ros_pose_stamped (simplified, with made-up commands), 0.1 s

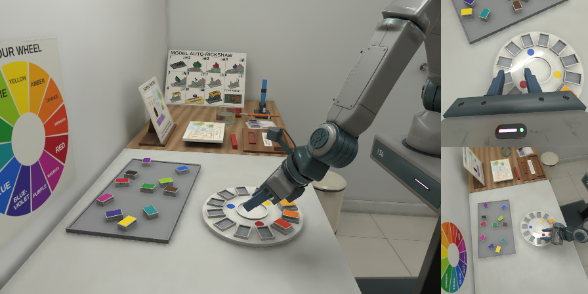R 599 187 84, 55 -37 -75, -54 -84 2, 39. Base. Camera 721 806 463, -6 -93 -37, -100 5 4
pose: {position: {x: 0.5993, y: 0.1868, z: 0.0845}, orientation: {x: 0.899, y: -0.261, z: 0.334, w: 0.106}}
gripper: {position: 0.0395}
base: {forward: 0.0000, left: 0.0000, turn_left: 0.000}

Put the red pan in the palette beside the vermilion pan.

pose: {position: {x: 0.6364, y: 0.1832, z: 0.0903}, orientation: {x: 0.919, y: -0.187, z: 0.338, w: 0.077}}
